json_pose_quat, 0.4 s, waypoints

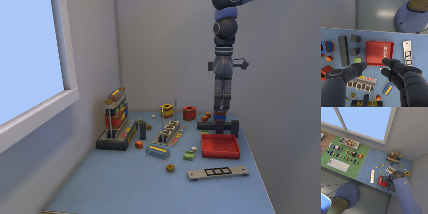R 538 -575 1021, 0 0 -100, -7 100 0, 38, tips 0 -31 177, 15 29 178, -15 29 178. Base. Camera 562 317 1322, 20 -92 -34, -98 -21 -1
{"arm": {"position": [0.538, -0.575, 1.021], "rotation": [0.000, 0.037, -0.999, -0.002], "gripper": 0.038, "thumb": [0.000, -0.031, 0.177], "index": [0.015, 0.029, 0.178], "middle": [-0.015, 0.029, 0.178]}, "base": [0.000, 0.000, 0.000]}

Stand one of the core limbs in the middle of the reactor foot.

{"arm": {"position": [0.530, -0.666, 0.952], "rotation": [-0.004, 0.043, -0.999, -0.001], "gripper": 0.039, "index": [0.015, 0.030, 0.178], "middle": [-0.015, 0.030, 0.178]}}
